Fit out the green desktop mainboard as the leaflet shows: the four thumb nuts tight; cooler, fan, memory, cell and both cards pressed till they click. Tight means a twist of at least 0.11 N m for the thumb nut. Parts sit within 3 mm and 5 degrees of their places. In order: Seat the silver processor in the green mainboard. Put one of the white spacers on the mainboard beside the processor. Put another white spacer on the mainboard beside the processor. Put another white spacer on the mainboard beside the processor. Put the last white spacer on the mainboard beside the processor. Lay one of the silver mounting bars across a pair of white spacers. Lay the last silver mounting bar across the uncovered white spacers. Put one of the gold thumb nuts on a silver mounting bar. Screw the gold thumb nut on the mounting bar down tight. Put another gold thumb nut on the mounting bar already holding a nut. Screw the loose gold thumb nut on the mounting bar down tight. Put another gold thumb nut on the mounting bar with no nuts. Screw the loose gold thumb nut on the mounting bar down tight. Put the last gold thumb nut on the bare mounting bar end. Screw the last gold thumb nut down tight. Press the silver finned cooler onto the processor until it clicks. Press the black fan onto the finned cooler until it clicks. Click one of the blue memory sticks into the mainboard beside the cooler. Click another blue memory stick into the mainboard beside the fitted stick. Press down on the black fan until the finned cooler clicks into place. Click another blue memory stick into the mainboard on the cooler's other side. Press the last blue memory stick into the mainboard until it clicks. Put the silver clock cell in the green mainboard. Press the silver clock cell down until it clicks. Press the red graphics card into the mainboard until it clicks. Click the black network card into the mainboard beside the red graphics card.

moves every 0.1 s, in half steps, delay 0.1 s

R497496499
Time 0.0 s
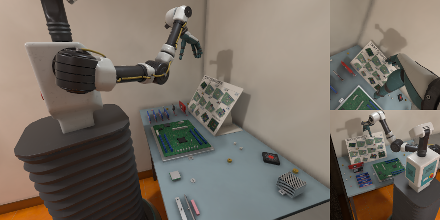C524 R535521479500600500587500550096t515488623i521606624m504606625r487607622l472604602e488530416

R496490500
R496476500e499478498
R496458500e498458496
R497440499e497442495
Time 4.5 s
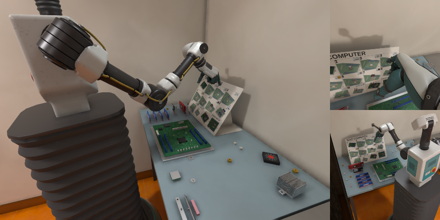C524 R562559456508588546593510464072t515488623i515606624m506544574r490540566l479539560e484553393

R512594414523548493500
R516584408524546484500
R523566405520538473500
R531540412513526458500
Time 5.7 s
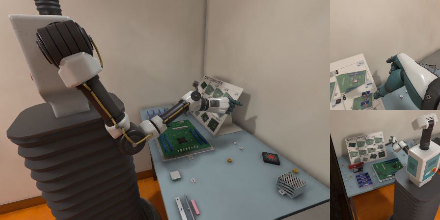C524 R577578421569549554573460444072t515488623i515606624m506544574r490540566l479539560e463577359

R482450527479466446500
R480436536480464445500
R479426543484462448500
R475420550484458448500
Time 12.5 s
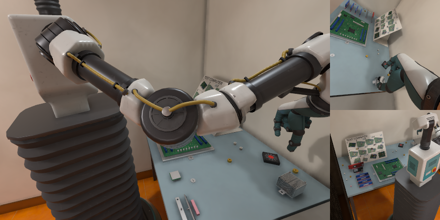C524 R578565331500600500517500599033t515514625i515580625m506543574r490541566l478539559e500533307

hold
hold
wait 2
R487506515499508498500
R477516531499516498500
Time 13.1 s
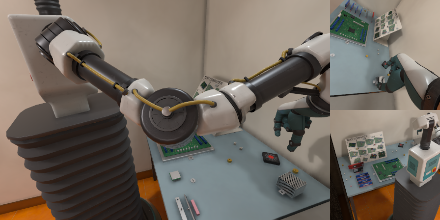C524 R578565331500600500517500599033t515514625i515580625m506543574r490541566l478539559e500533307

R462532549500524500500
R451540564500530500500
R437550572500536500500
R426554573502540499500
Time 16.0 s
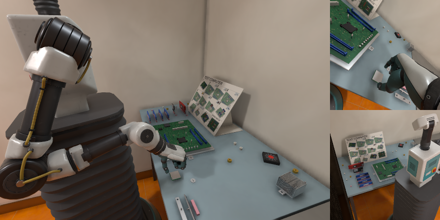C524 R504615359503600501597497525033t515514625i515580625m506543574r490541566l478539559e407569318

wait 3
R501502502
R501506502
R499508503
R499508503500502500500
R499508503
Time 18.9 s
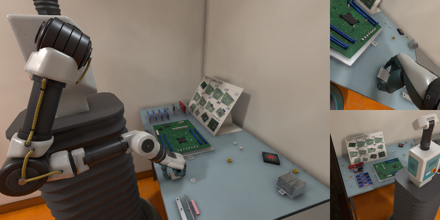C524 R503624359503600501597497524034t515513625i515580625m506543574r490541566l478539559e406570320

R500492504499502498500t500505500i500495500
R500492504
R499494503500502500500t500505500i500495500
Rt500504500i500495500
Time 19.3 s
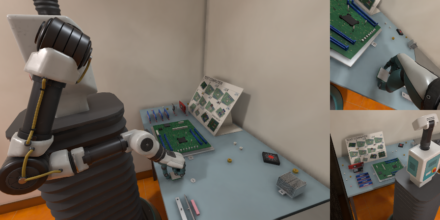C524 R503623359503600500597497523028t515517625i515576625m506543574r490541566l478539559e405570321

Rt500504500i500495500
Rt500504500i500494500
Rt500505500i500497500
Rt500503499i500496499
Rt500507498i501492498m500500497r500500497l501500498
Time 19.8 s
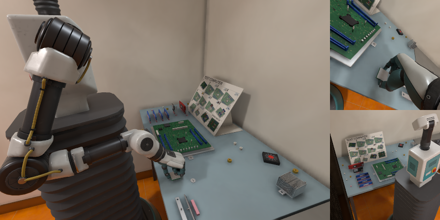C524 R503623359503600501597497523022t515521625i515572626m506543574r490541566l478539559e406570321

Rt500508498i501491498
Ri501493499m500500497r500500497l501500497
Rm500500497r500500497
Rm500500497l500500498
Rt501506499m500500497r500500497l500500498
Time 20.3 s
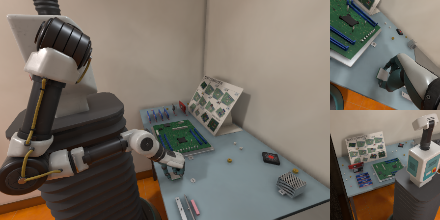C524 R503623359503600501597497523020t515522624i515571625m506543570r490540562l479539556e406570321

hold
Rm500500497r500501498l500501498
R501494502
R499486503
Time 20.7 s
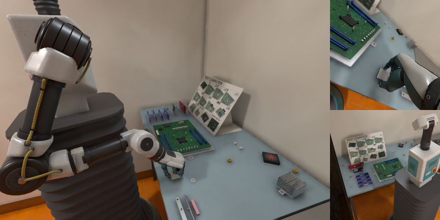C524 R503623359503600501597497523020t515522624i515571625m506544566r491541559l479540554e406570321

R500474504
R500460504t501508499i501492498m500501499r499501499l500501499
R502452504
R501450502m500501498r500501498l500501499
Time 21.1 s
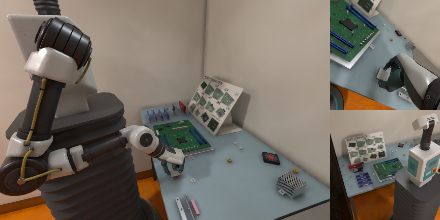C524 R503617359503600501597497523020t515522624i515570625m506544565r490542558l478541553e406569320

R501460502
hold
hold
hold
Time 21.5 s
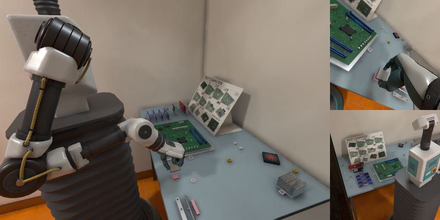C524 R503612359503600501597497523020t516522624i516570625m506545563r490542557l478541552e406569319

Rm500500499r499501499l500501499 B500500501
B498501508
B494504522
R499496503 B489506539
B485508553
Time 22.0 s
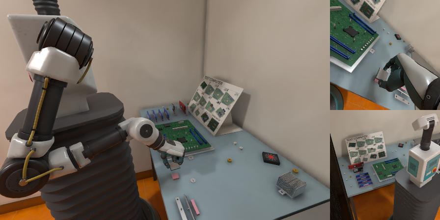C524 R503612363503600501596497527020t516522624i516570625m506545562r490543556l478542551e407569319

B482510564
B480511571
B479511575
B479510574
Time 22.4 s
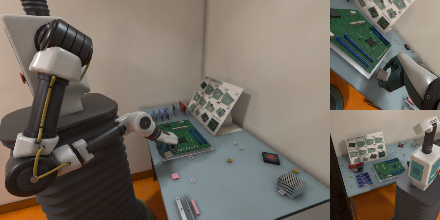C524 R497611380503600501590497544020t516522624i516570625m506545562r490543556l478542551e411569319

B480510569
B483509561
B487507548
B491505532
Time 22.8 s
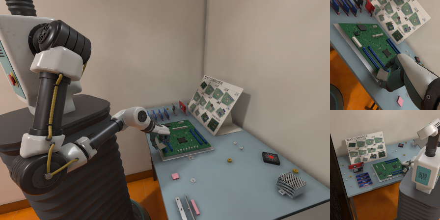C524 R488611395503600502580497560020t516522624i516570625m506545562r490543556l478542551e416569319

B495503516
hold
hold
R519494513500508500500 B500500500
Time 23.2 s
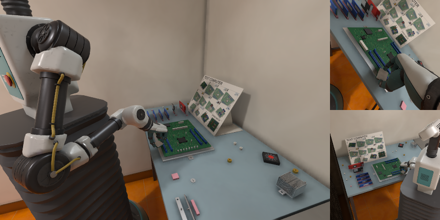C524 R486611398502600502577497563020t516522624i516570625m506545562r490543556l478542551e418569319

R538488524500516500500
R562482537500526500500
R576482543500530500500
R590482550500534500500
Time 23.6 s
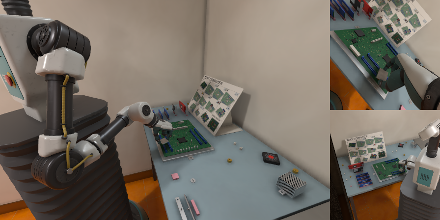C524 R495610403502600502584497553020t516522624i516570625m506545562r490543556l478542551e423573324

R594488553498536501500
R587500547497536499500
R570516540499530498500
R543528526499522498500
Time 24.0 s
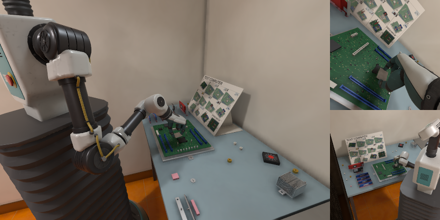C524 R512609412502600501595498532020t516522624i516570625m506545562r490543556l478542551e438579340

R522530514500514500500
R504520505
hold
R498498501499500498500
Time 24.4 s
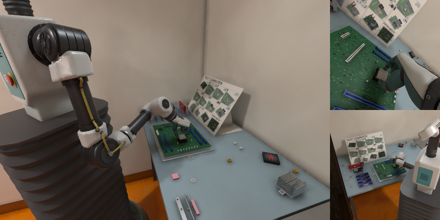C524 R517614414502600501597498524020t516522624i516570625m506545562r490543556l478542551e441580347

hold
hold
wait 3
R497498499
hold
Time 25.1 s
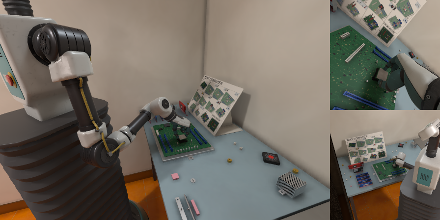C524 R517614414503600500597497524020t516522624i516570625m506545562r490543556l478542551e441580347

hold
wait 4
R499498503
R499502503
R499506503
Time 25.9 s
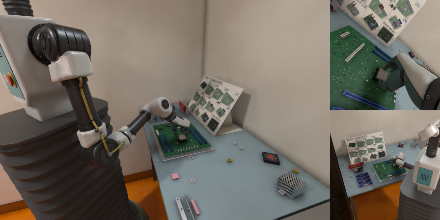C524 R517614414503600500597497524020t516522624i516570625m506545562r490543556l478542551e441580347

R499508503
R499508503
R499508503
R498508501
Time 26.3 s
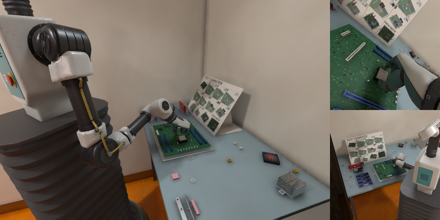C524 R517616414503600500597497524020t516522624i516570625m506545562r490543556l478542551e440580347

R498508501
R498506501
hold
hold
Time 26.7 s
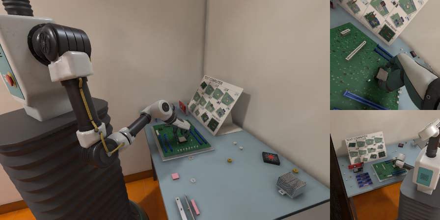C524 R517618414503600500597497524020t516522624i516570625m506545562r490543556l478542551e440580347

R498498501
hold
hold
hold
hold
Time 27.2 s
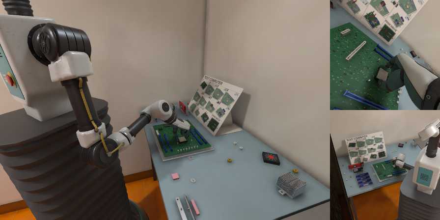C524 R517618414503600500597497524020t516522624i515570625m506545562r490543556l478542551e440580347

hold
Rt500506499i500495499
Rt500501500i500499500
Rt500498500i500501500
Rt500496500i500503500
Ri500503500
hold
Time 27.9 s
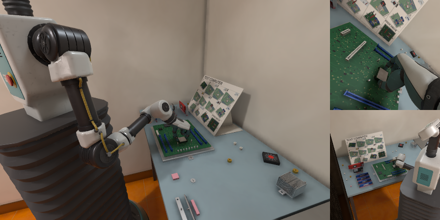C524 R517618414503600500597498524024t516520624i515573625m506545562r490543556l478542551e440580347

Rm500499505r500500503l500500502
Ri500501500m500498507r500498506l501498504
Ri500501500m500498507r500499503l501497506
Ri500501500m500500506r500498505l500499503
Ri500501500m500501505r500499504l500500502
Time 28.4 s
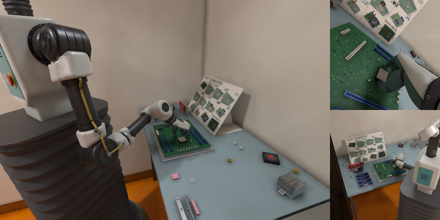C524 R517618414503600500597497524025t516518624i515575625m506543569r490542561l478540555e440580347

Rr500498503l500500502
R501490502r500500502
R503474501r500500502
R513458500t500508500i500492500l501499502
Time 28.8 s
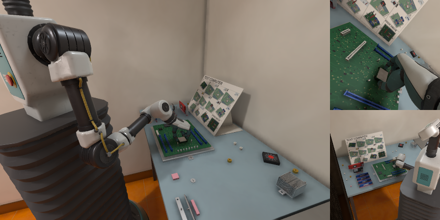C524 R517618414503600500597498524026t516518624i515576625m506544574r490540565l478540558e440580347

R543452497500498500500t500503500i500498500l501499501
R575456495
R602472491499496498500t500504500i500496500
R613488490t500504500i500496500
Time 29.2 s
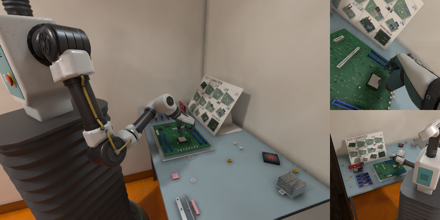C524 R525610413503600500597497525021t516522624i515573625m506544574r490540566l479539559e450578345

R619498490499496498500i500496500
R617502490t500504500i500496500
R617506490502496499500t500503499i500497499r500500499
R617506490t499500500i499499500r501500500
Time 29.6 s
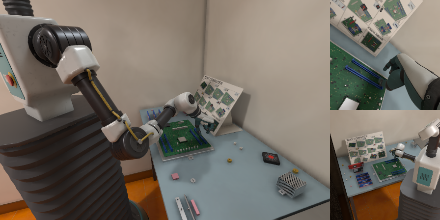C524 R548609411503600500596497527015t516526624i515568625m506544574r490540566l479539559e469571344

R617508490501496497500t500502500i500498500r500500499
R615508489t500506499i501494499m500500498r500500498l500500499
R607508491501496497500t499500500i500499500m500500501r499500500l500500501
R590510493t500503499i500497499m500500499r500501500l501500500
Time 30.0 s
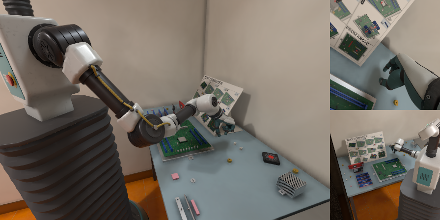C524 R571611409503600501596497529009t516530624i516564625m506544573r490540565l479539559e481564352

R560520496t500498501i500502501m500500501r500500501l500500501
R530524497t500503499i500497499m500500499r500500499l500500499
R507518501t500498501i500502501r500499500
Rm500500501r500500501l501500500
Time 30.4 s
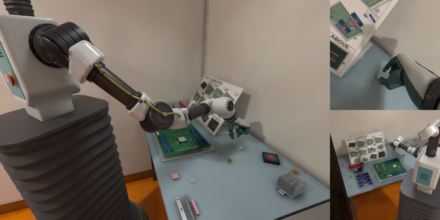C524 R585615407503600501595497530008t515531624i516564625m506543573r490540565l478539559e488559363

Rr500500501
Ri499500500l500500501
hold
hold
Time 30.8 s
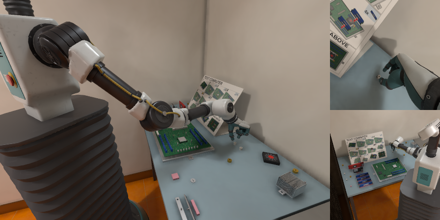C524 R585616408504600501595496530011t515529625i515565625m507543574r490540566l478539560e488559364

R497496499
R496496497
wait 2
R497494499
hold
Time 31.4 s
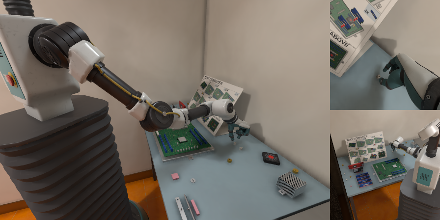C524 R585616407504600501595496530011t515529625i515565625m507543574r490540566l478539560e488559364

hold
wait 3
R497510499
R497524499
R496532500
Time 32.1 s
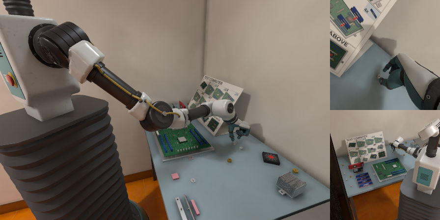C524 R585618407504600501595496530010t515529625i515565625m507543574r490540566l478539560e488559364

R496526502
R496520502
R496512500
R497504499
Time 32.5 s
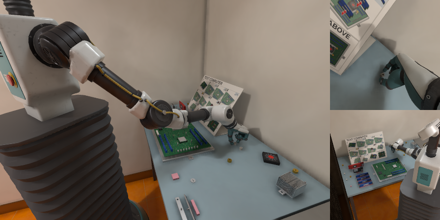C524 R585623407504600501595496530010t515529625i515565625m507543574r490540566l478539560e488559367

hold
hold
Rt500506500i501495500
hold
Rt500507500i501494500
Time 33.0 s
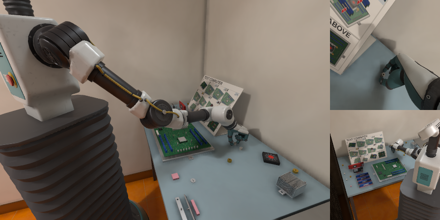C524 R585624407504600501595496530010t515529625i515564626m507543574r490540566l478539560e488559368

Rt500506500i500495500
Rt500507499i500495500
R497498499t500504498i500498499
Rt500507497i501493497m500500499r500500499l501500499
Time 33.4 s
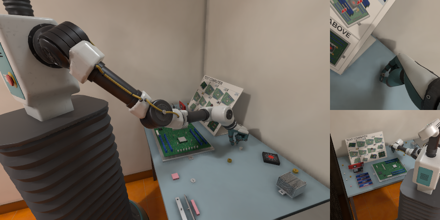C524 R585624407504600501595496530002t515535625i516559626m507543574r490540566l478539560e488559368

Rt501511496i502489496m500500497r500500497l501500497
hold
Rm500500497r500500497l501500497
Rm500500497r500500497l501501497
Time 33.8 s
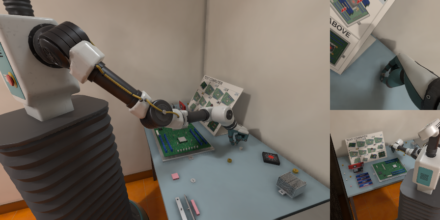C524 R585624407504600501595496530000t515535624i516557625m507544572r490540564l479539557e488559368

Rm500500497
Rm500500497r500500497l500500498
Rm500500497l500500498
R496488500499498498500m500500497r500501497l500500498
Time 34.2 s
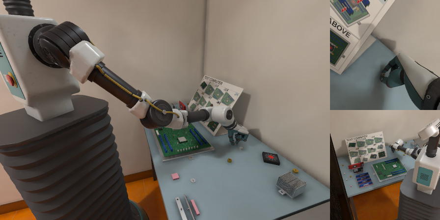C524 R585624407504600501595496530000t515535624i516557625m507544568r490540560l479540554e488559368

R489474501
R472464502499496498500m500500497r500501498l500501499
R444464507500492500500
R411468514500488500500
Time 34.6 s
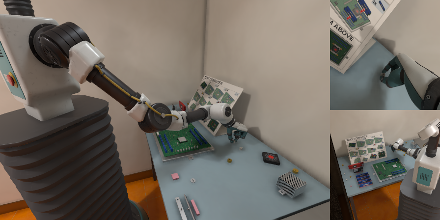C524 R582620408505600501595495532000t515535624i516557625m507544564r490541557l479540552e486560364

R391470517501484502500m500501499r499501499l500501499
R382472519501482502500
R379472520501482502500
R382474521501482502500r500502499
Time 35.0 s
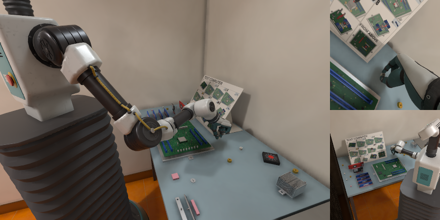C524 R562615411504600501591495542001t515535624i516557625m507545563r490542556l478541551e478566349

R380474522501482502500
R382476521501480502500
R382478521500482500500
R382480521500482500500
